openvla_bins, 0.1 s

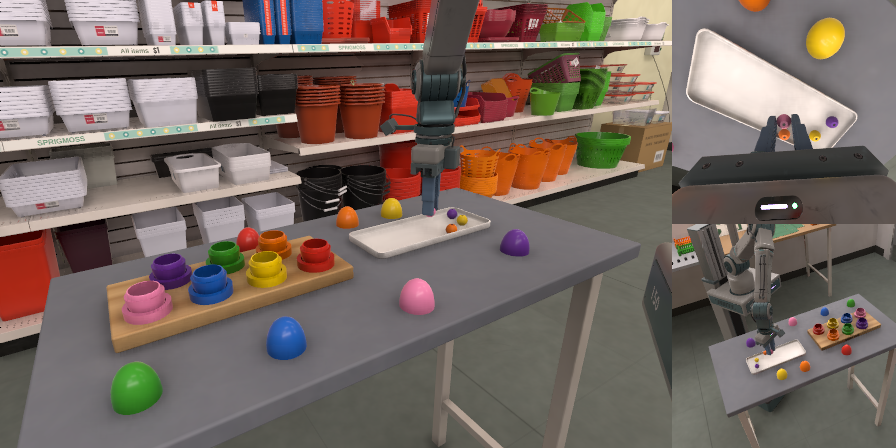R 178 -33 770, 4 93 36, 46 -33 82, 21. Base. Camera 304, -4 -93 -36

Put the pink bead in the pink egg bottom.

115 123 117 128 128 128 42 128 128 128
